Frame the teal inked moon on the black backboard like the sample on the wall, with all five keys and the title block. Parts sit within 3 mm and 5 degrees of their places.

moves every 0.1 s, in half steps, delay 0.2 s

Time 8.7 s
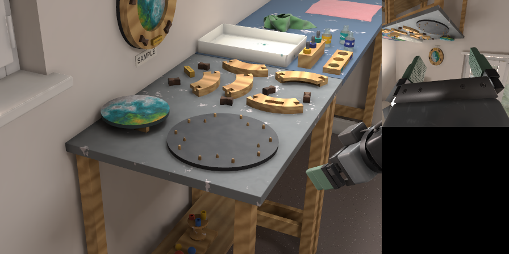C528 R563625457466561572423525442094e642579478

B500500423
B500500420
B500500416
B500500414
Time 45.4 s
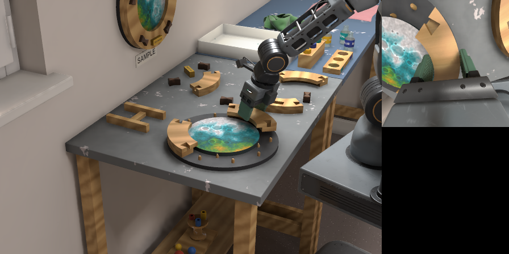C528 R544678604478595523571500570057e622579585

hold
R500504500
hold
hold
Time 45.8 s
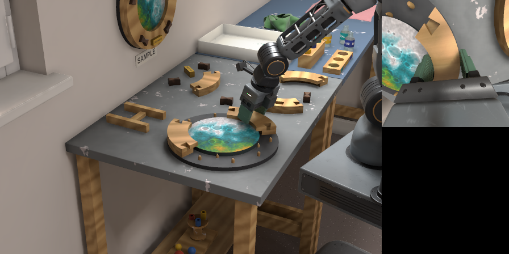C528 R544679604478595523571500570057e621579585

R500502500500500500510
R500500500
hold
hold
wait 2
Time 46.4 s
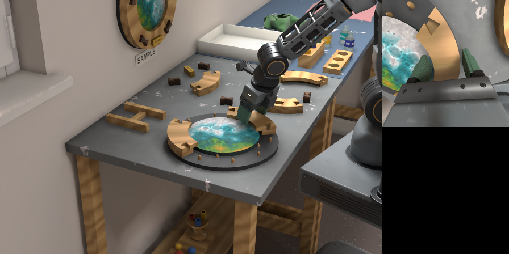C528 R544679604478595523571500570067e621579585

hold
R502486501
R502472501
R505466509500496500500
R513470523500490500504
R523480539500484500500
R534488550500478500500
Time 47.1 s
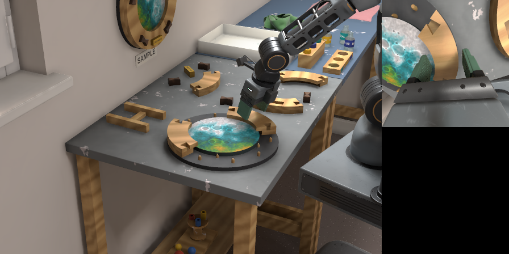C528 R545673606477595522569500572067e626578585

R538494558501474498500
R540496562501474498500
R540500562501472498500
R540500562501472498500
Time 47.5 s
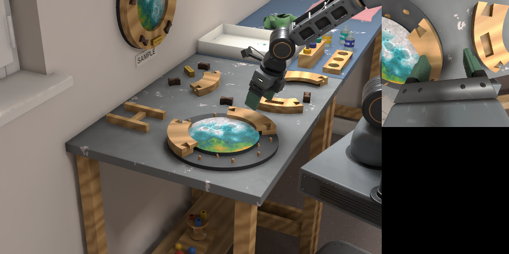C528 R552671616475595518557500582071e632578583

R538502561501472498500
R537506557501474498500
R529510544501480498500
R520512529501486498500
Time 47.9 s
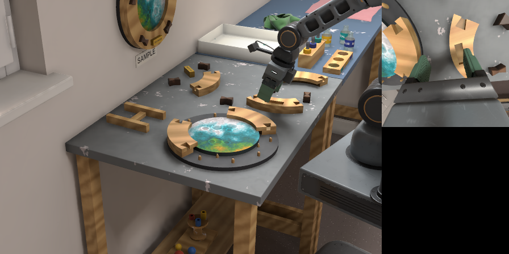C528 R560672628472595512541500591071e633578582

R509518515
R503522505
R500516500
R501508498
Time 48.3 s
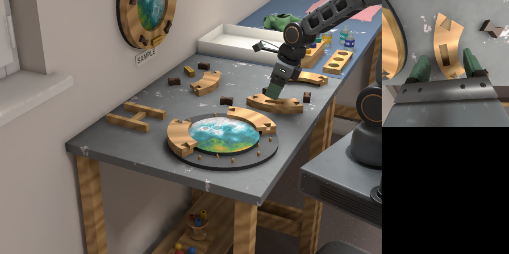C528 R563675633471595510533500595071e630578583

hold
hold
hold
R499512502
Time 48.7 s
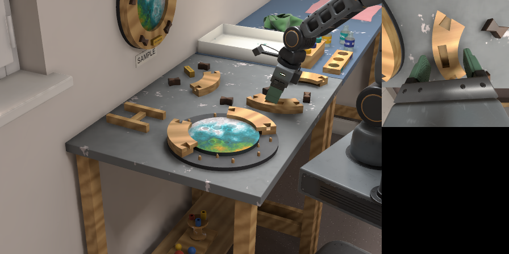C528 R564676633472595510533500594071e630578584

R499526502
R500530500
R500522500
R500512500
hold
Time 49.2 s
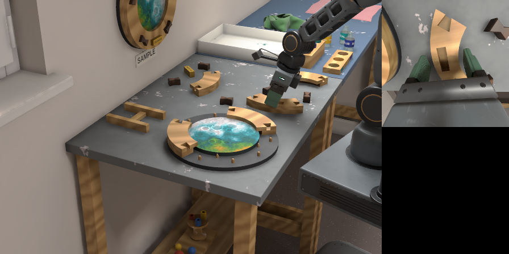C528 R563681633471595510533500594071e626578586

hold
R501498498500500500474
R500500500
hold
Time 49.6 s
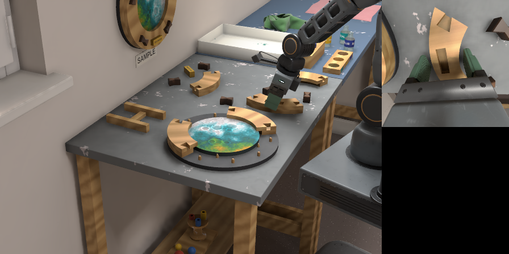C528 R563682633471595510533500594071e626578587

hold
hold
hold
hold
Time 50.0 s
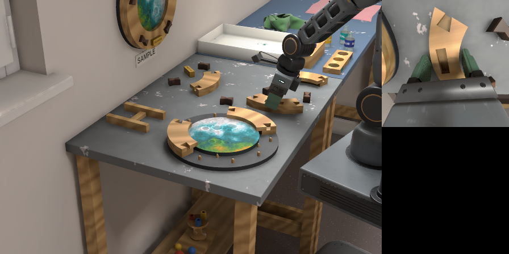C528 R563682633472595510533500594057e626578587

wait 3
R500486500
R500468497500498500500
R496444482500490500500
R493430461500476500500
